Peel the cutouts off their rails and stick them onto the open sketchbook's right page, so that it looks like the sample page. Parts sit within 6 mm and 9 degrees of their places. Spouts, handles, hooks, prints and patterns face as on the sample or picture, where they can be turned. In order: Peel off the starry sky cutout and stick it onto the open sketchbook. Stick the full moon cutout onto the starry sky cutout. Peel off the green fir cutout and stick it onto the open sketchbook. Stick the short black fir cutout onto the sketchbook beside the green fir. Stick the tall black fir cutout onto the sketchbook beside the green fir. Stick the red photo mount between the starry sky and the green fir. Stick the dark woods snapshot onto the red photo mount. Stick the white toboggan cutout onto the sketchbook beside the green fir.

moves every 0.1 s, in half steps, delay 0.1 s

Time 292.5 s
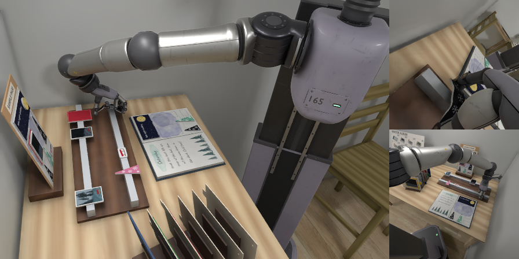C538 R442648459500600500594500534076t513496605i520585606m505585605r492534553e480573416

hold
hold
R504498499r500499501
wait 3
R502494499t500499500
R502488499
R502482499
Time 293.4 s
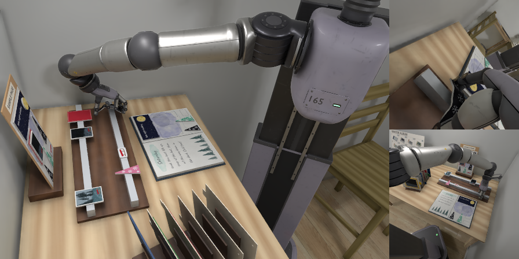C538 R443648459500600500594500534077t513496605i520585606m505585605r492534553e480573416

R502476499t500501500
R502472499t500502500m500499500r500501499
R502468499
R502474499
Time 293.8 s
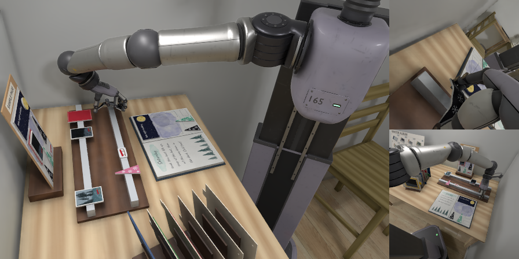C538 R443645459500600500594501534076t513496605i520585606m505585605r492534553e479571414

Rt500499500
hold
Rt500498500r500499501
hold
